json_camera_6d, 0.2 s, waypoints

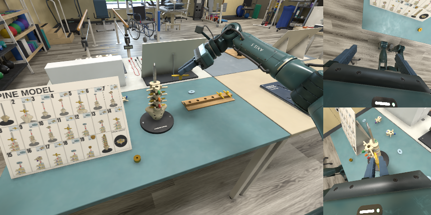R 81 -148 608, -76 46 46, 10 -62 78, 12. L -387 31 197, 0 79 62, 95 -19 25, 110. Base. Head -18 38. Camera 526, 0 -79 -62
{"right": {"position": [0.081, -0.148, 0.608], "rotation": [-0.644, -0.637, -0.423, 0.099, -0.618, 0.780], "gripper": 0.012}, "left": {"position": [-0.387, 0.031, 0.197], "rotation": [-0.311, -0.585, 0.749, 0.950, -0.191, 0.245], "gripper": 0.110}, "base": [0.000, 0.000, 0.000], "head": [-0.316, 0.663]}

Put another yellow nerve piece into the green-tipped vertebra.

{"right": {"position": [0.053, -0.143, 0.593], "rotation": [-0.646, -0.575, -0.502, -0.067, -0.612, 0.788], "gripper": 0.000}, "left": {"position": [-0.387, 0.031, 0.197], "rotation": [-0.311, -0.585, 0.749, 0.950, -0.191, 0.245], "gripper": 0.110}, "base": [0.000, 0.000, 0.000], "head": [-0.316, 0.663]}
